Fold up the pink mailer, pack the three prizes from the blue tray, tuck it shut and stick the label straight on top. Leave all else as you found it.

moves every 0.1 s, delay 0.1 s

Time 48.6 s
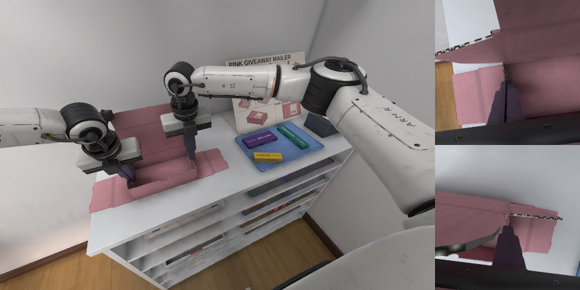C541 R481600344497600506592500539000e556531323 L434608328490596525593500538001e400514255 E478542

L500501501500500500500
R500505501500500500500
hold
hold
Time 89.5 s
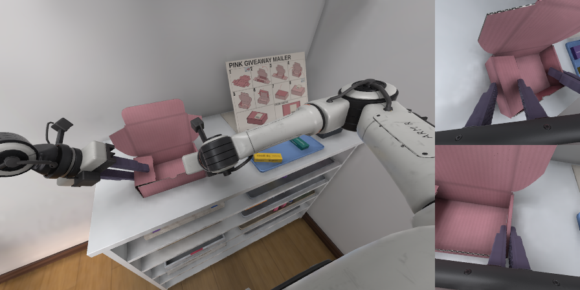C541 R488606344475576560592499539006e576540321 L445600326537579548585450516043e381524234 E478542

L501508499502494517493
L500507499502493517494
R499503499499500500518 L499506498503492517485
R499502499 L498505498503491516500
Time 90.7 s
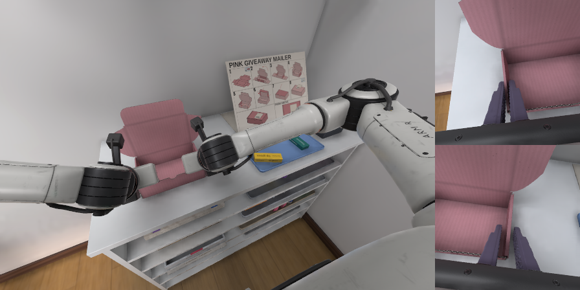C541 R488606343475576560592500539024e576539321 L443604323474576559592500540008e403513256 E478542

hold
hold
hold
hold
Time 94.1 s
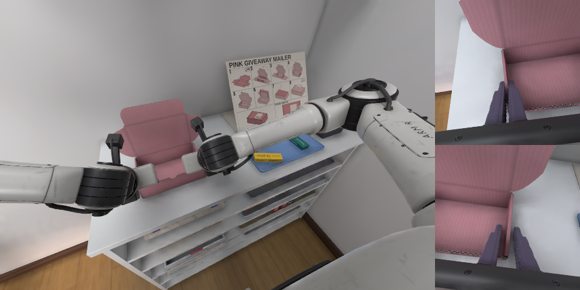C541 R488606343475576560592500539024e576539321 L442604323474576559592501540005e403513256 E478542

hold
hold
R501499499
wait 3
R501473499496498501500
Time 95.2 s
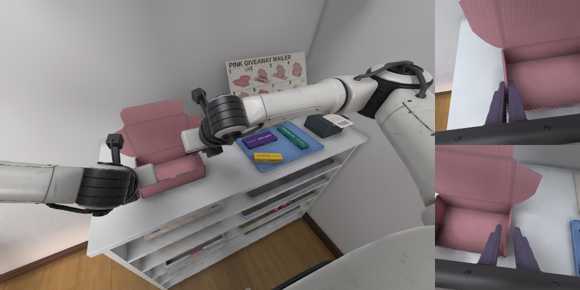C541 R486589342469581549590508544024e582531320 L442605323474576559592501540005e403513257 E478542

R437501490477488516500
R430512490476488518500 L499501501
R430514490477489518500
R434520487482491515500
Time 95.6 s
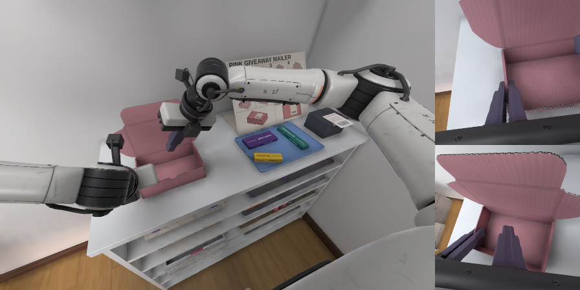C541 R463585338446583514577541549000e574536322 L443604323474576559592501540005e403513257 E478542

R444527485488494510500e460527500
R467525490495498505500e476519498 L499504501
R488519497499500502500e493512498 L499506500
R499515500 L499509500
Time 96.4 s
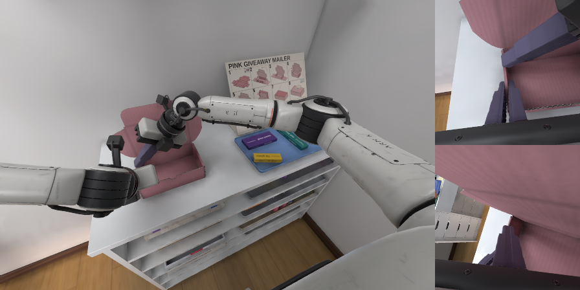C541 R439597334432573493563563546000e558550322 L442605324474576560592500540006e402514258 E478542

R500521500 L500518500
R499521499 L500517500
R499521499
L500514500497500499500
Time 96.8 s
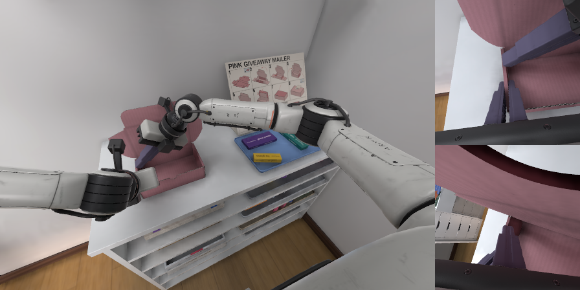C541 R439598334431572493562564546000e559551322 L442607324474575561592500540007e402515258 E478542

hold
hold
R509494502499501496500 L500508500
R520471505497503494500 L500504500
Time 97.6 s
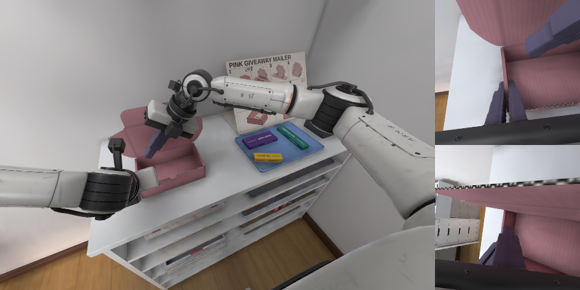C541 R453587334438579494575561526000e567542322 L443607323474576560592500540006e403515257 E478542

R556499503483522488540e533486494 Le499501500
R562500507486520490540
R565502511490517492540
R565503515492515493540
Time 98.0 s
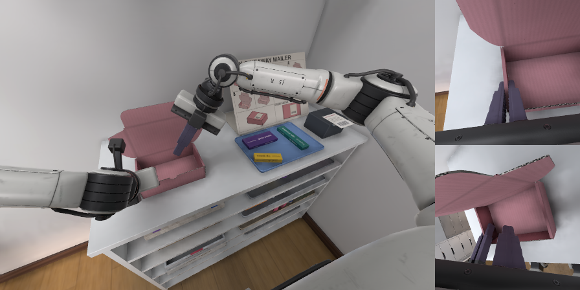C541 R476586335450586493586549485003e582536320 L443607323474576560592500540006e403515257 E478542

R564504521493515493540
R562504527492517493537
R559505533491520492500
R555506538490522491500e511493493
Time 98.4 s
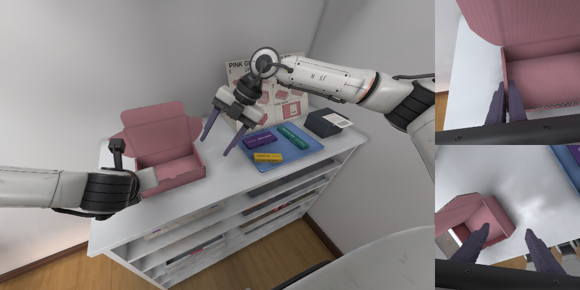C541 R504587344456590495583538460081e599536313 L442607323474576559592500540006e403515257 E478542

R553506542490523490500
R552505543490523490500
R552507542490523490500
R551509541491523490500
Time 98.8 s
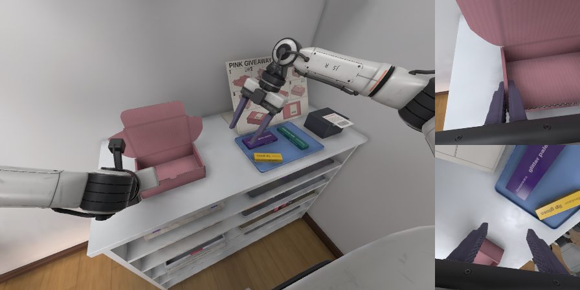C541 R527589361466594493568519429080e601534312 L443607323474576560592500540006e403515257 E478542

R546521538492521491500
R540531532494517493500
R524524518497510495500
R508509506
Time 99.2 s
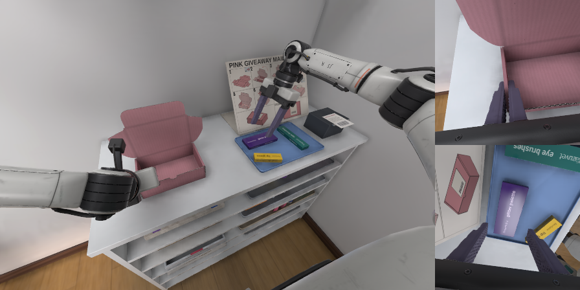C541 R547596377475596489544502410080e594535315 L443607323474576560592500540006e403515257 E478542

R500502501
hold
hold
hold
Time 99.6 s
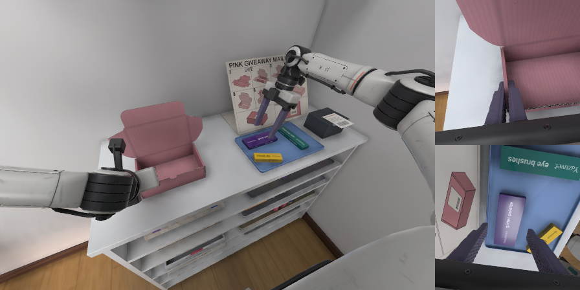C541 R549599378477597490541501409080e593536316 L442607323474576560592500540006e403515257 E478542

R499501501
hold
R499501501
hold
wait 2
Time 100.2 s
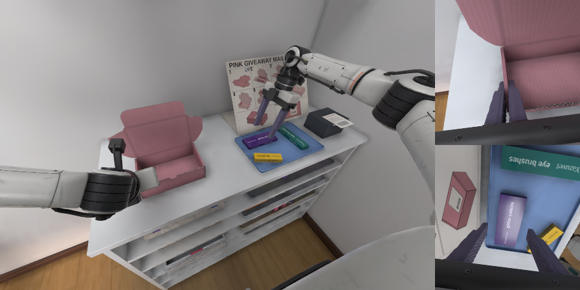C541 R549599379477597490542501409080e593536316 L443607323474576560592500540006e403515257 E478542

R499513499499500500500
R499525498499501501500
R499527499499501501500
R500522500
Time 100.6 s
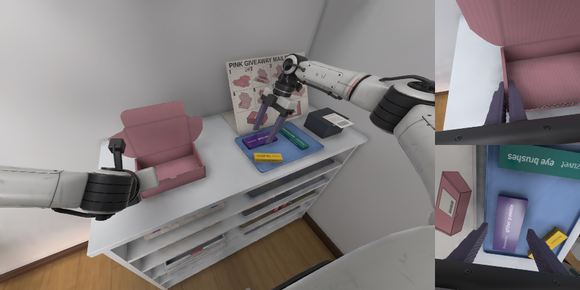C541 R549606378476596489541500409080e593538316 L443607323474576560592500540006e403515257 E478542

R499513500
hold
hold
R501500500500500500473
hold
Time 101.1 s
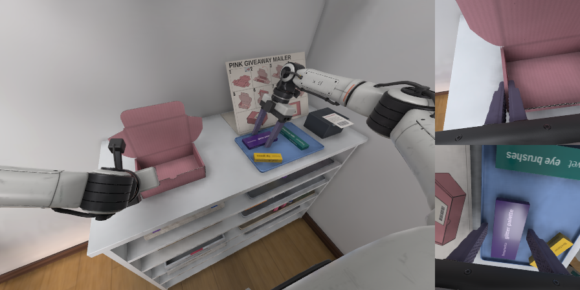C541 R549610378476596489541500409080e593541316 L443607323474576560592500540006e403515257 E478542

R500501501
hold
hold
R500500500
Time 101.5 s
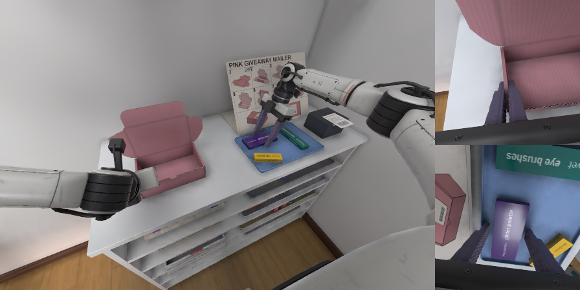C541 R549610378476596489541500409062e593541316 L443607323474576560592500540006e403515257 E478542

R500498500
R500489500
R500479501500500500494
R500475501
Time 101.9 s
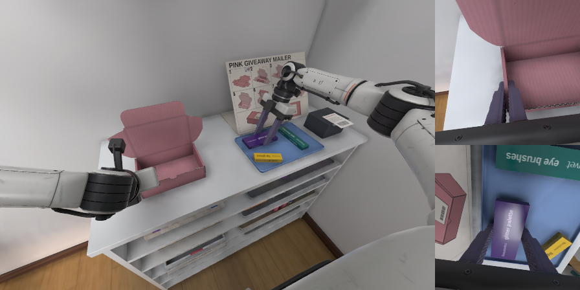C541 R549607378476596489541500409058e593539316 L442607323474576559592500540006e403515257 E478542

R500476500
R500485500
hold
R499500500
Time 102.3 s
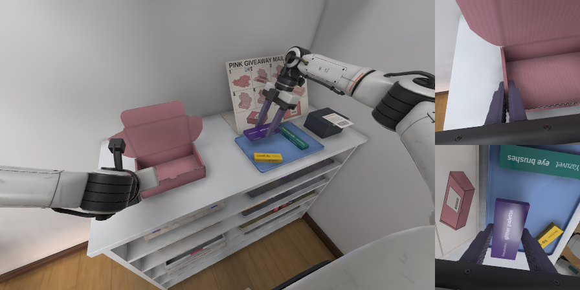C541 R549599378476596489541500409057e593537316 L443607323474576560592500540006e403515258 E478542

hold
hold
hold
R483487485501500500500
R464476470e514487492
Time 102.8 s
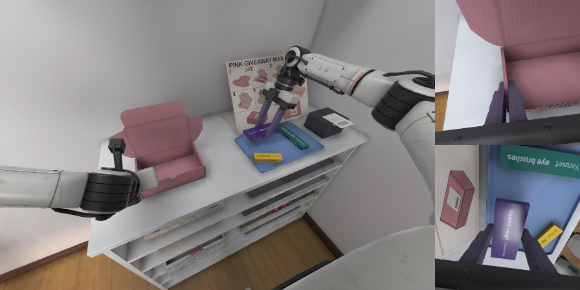C541 R548598377476596489541500409057e593537316 L442607323474576559592500540006e403515257 E478542

R455479462502500500500
R452490460501500501500
R451495459500500502500
R450495459500500502500
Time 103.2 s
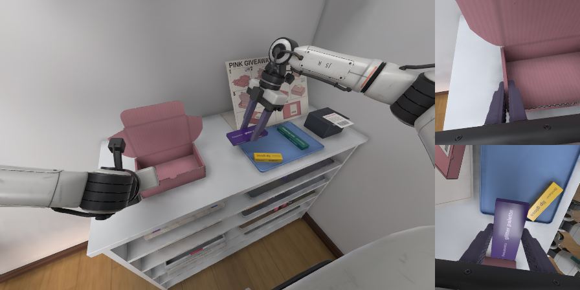C541 R528591361476597492541503409057e598532313 L442607323474576559592500540006e403515257 E478542

R449495460501500501500
R448496462501500501500
R446498468501500501500e473493511
R445499475
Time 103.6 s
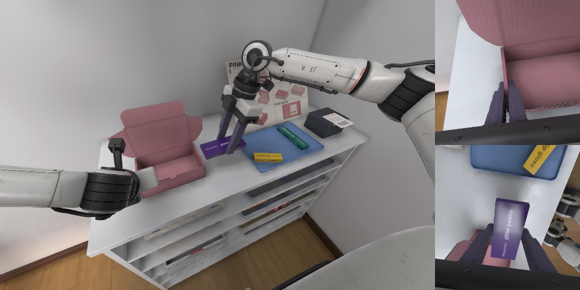C541 R506589344475597494540505409057e593532316 L443607323474576559592500540006e403515257 E478542

R445500482500500501500
R446502486
R447502489
R449504491501500501500
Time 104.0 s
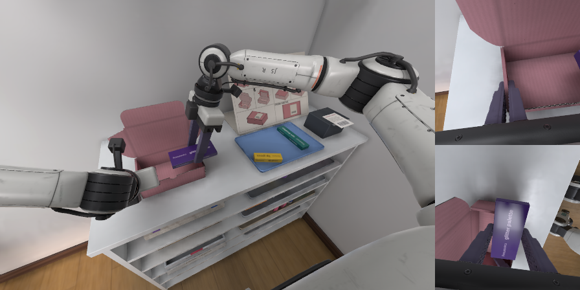C541 R482589336474597494540505409057e575529321 L443607323474576559592500540006e403515257 E478542

R460514494
R474525498
R488533502
R496536503
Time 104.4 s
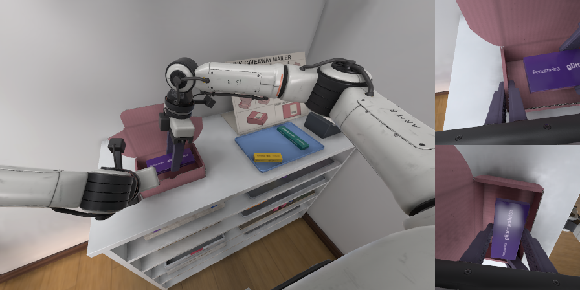C541 R467597334474596495540506409057e559532322 L443607323474576560592500540006e403515257 E478542

R500532503e500513501
R500526502500500500510e500509500
R500514501500500500509
hold
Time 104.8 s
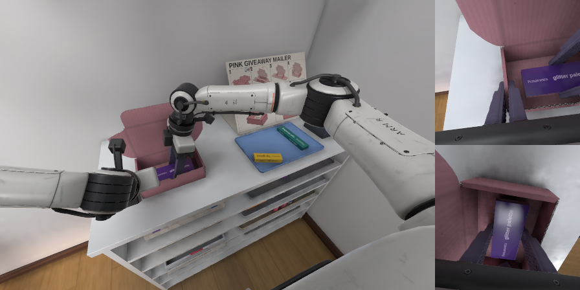C541 R467610335474596495540506409057e558538323 L442607323474576559592500540006e403515258 E478542

hold
hold
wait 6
R501500500
hold
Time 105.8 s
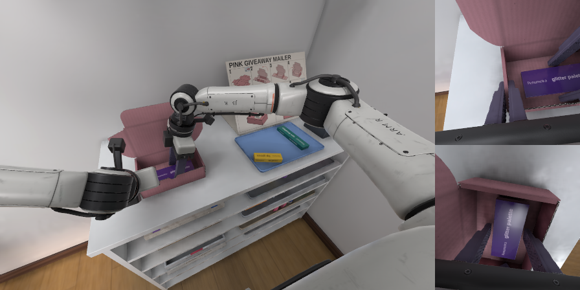C541 R467610335474596495540506409066e558538323 L443607323474576559592500540006e403515257 E478542

hold
hold
R500481499
R502462499500500500492
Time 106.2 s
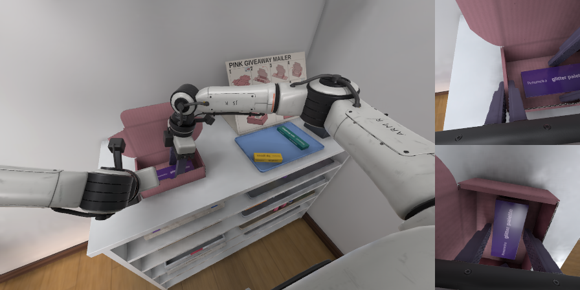C541 R467609334474596495540506409066e558538323 L443607323474576559592500540006e403515257 E478542

R508455501500502500500
R517461503500505500500
R535474507499511500500
R551486511499516500500
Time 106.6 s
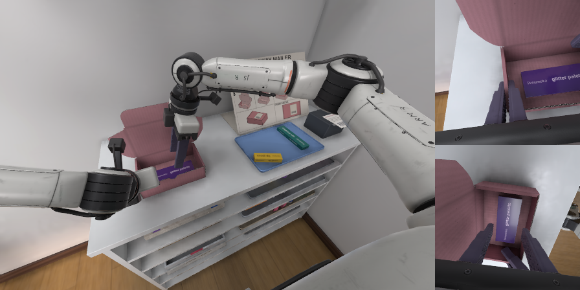C541 R473591335473596497535507407058e562530322 L443607323474576560592500540006e403515257 E478542

R560493513499518500500
R561495514498519500500e557497485
R561497517498521500500e552498482
R560499521498522500500e546500480
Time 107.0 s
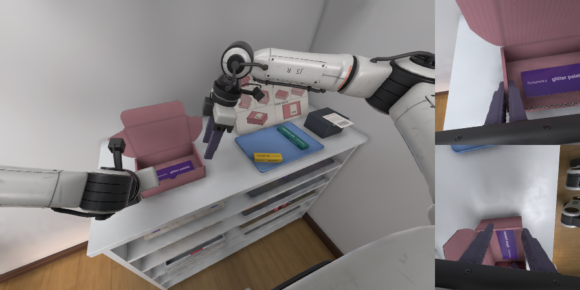C541 R498587341472596503507506400058e586529318 L443607323474576559592500540006e403515257 E478542

R559502524498522500500
R558503527498523499500
R557503529499523499500
R557503529499523499500
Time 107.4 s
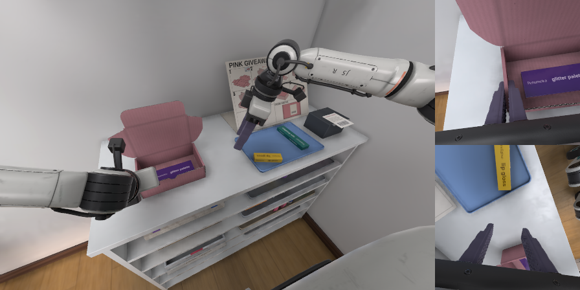C541 R524588352474596510473503404058e605530309 L442607323474576559592500540006e403515257 E478542

R558504528499524500500
R558504529499524500500
R558503529499523500500
R557503528499523499500
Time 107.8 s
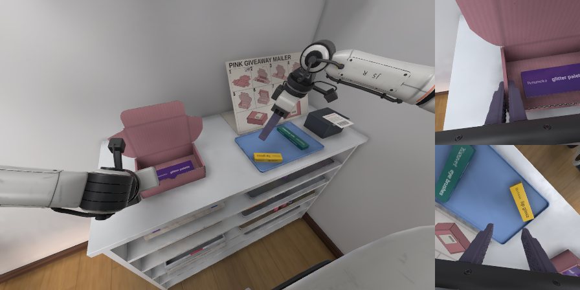C541 R549589364478596517441501419058e615533300 L442607323474576559592500540006e403515257 E478542

R558505528499524499500e508499491
R557507528499524500500
R550519528499523500500
R541530525499520499500
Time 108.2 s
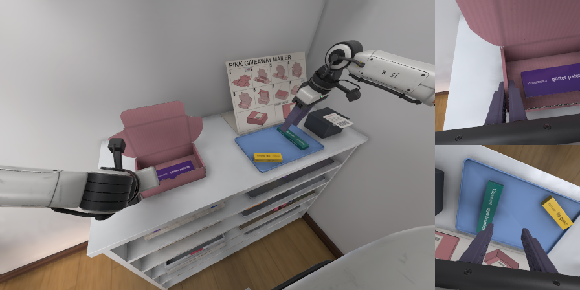C541 R574592376485597521416499445058e620533296 L443607323474576559592500540006e403515257 E478542

R524522515500512499500
R507508505
R499501501
hold
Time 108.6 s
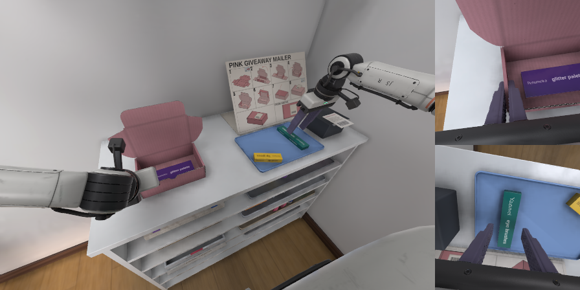C541 R583599381489597523409499458058e619535297 L443607323474576559592500540006e403515257 E478542

hold
hold
hold
R498500500
hold
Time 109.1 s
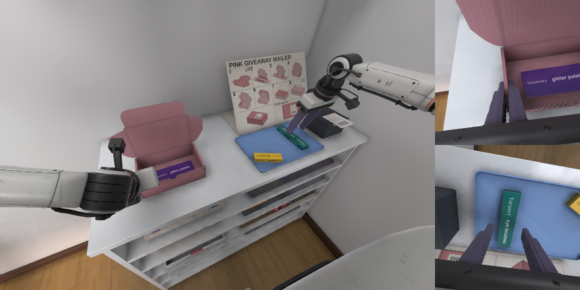C541 R583599381489597523409500458058e619535297 L443607323474576559592500540006e403515257 E478542

hold
R500500501
hold
R501506500
R503518500
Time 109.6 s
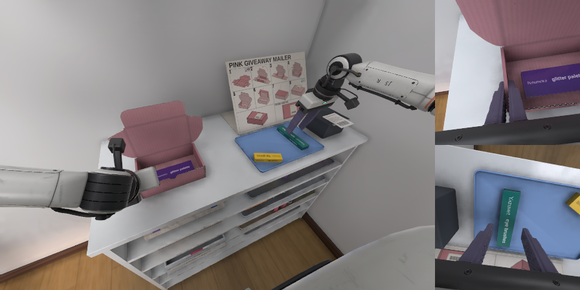C541 R583599381489597523409500458058e619535297 L443607323474576559592500540006e403515257 E478542

R503525500
R502524500
R500517500
hold
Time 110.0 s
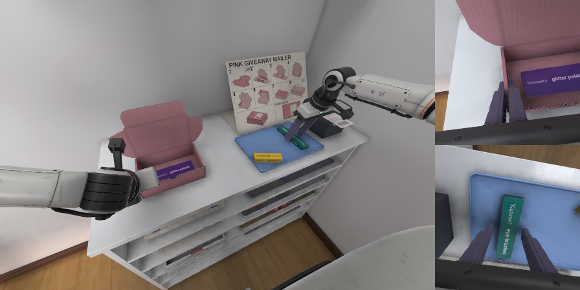C541 R584609381489597523409500458058e619537297 L443607323474576559592500540006e403515257 E478542

R500502500
hold
R500500500501500500473
hold
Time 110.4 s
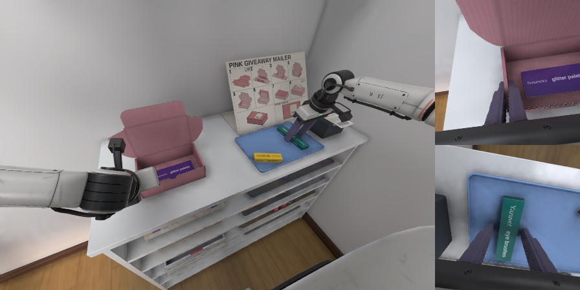C541 R584610381489597523409500458058e619538297 L443607323474576559592500540006e403515257 E478542

hold
hold
hold
hold
R500495500499501500495
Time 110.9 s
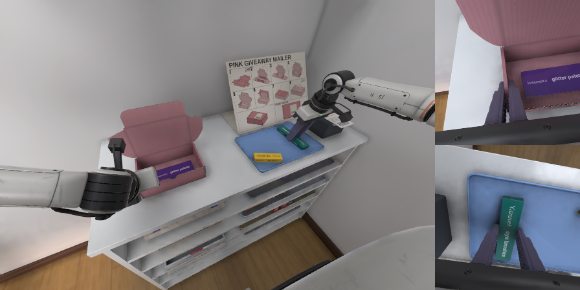C541 R583610381489597524409500458035e620538296 L443607323474576559592500540006e403515257 E478542

R500484500
R500476501500500500500
R500474501
R500480500
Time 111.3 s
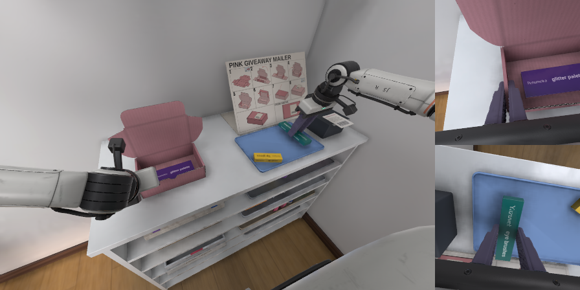C541 R584602381489597524409500458035e620536296 L443607323474576559592500540006e403515257 E478542

hold
hold
hold
hold
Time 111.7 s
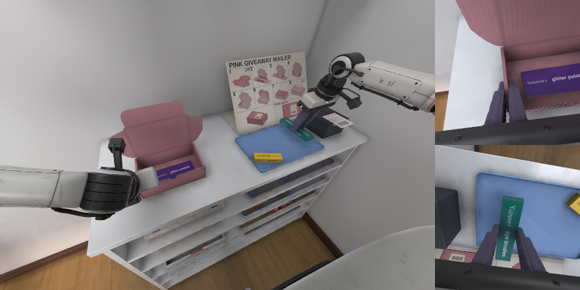C541 R584599381489597523409500458035e620535296 L443607323474576559592500540006e403515257 E478542

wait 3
R480487486500485500500
R459476472501471500500
R446480468501468499500e500494499
R439491469500469500500e492493509
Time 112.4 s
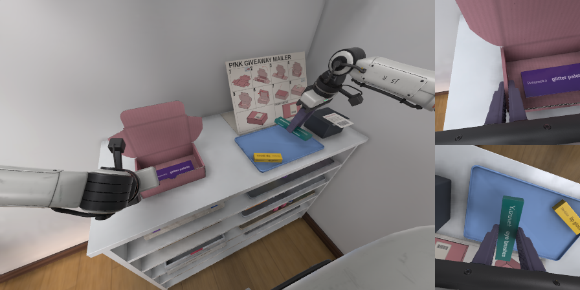C541 R575594375485596522420501440035e621535295 L442607323474576559592500540006e403515257 E478542

R435496470500469500500e488495513
R436498470500469500500e484495516
R436497469500469500500e480495519
R437496470500469500500
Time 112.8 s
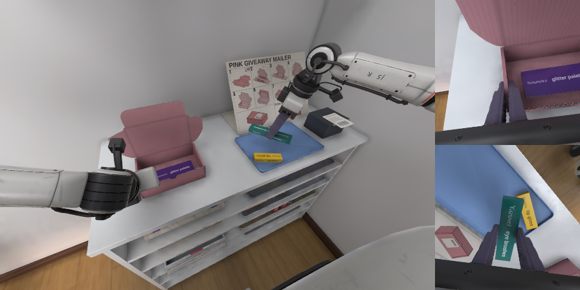C541 R548591362477596514456502410035e616532300 L442607323474576559592500540006e403515257 E478542

R437497470501469500500
R437498469501470501500
R437498470500472501500
R437498473500474500500
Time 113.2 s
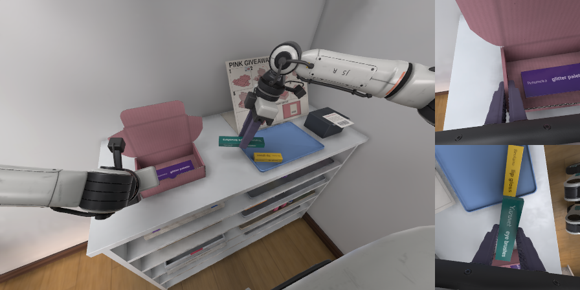C541 R521589349474596503501504400035e603530310 L443607323474576559592500540006e403515257 E478542

R438500477500480500500e453495521
R440500480500486501500e452494517
R442501484501491501500
R444503486501494501500
